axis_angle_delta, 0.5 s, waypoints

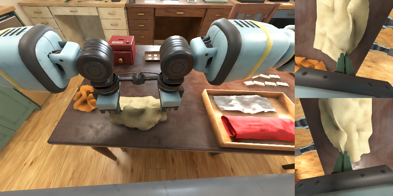R 443 -75 78, 0 1 -100, 100 1 0, 2. L 444 95 76, 1 0 -100, -100 0 -1, 2. Base. Head -3 52. Camera 224 -4 424, 61 -3 -79, -5 -100 0

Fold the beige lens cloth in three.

right position: -2.3 -0.1 6.3; rotation: -0.20 0.97 -0.16 0.2; gripper: 0.0
left position: -2.3 0.1 6.3; rotation: 0.54 0.83 0.15 0.2; gripper: 0.0
base: 0.0 0.0 0.0
